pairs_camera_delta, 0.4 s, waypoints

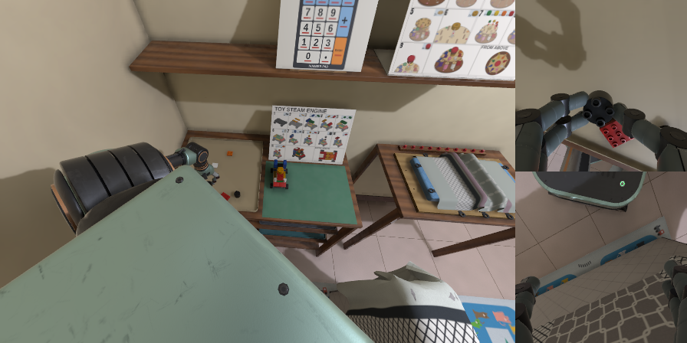R 275 777 678, 0 56 83, 48 -72 49, 126, tips 0 -75 146, 12 74 147, -12 74 147. L -239 59 939, 0 56 83, 93 -30 20, 22, tips 0 19 144, 12 -21 146, -12 -19 146. Base. Head 44 56. Camera 1685, 0 -56 -83

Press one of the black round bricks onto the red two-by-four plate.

R: position x=+0 y=+0 z=+0 thumb thumb_x=+0 thumb_y=+0 thumb_z=+0 index index_x=+0 index_y=+0 index_z=+0 middle middle_x=+0 middle_y=+0 middle_z=+0 | L: position x=+101 y=-38 z=-40 rotation rx=-0.4 ry=-1.2 rz=-1.6 grip=-15 thumb thumb_x=+0 thumb_y=-24 thumb_z=-12 index index_x=+0 index_y=+20 index_z=-8 middle middle_x=+0 middle_y=+20 middle_z=-8 | base forward=+0 left=+0 turn_left=+0.0 | head pan=-0.1 tilt=+0.0
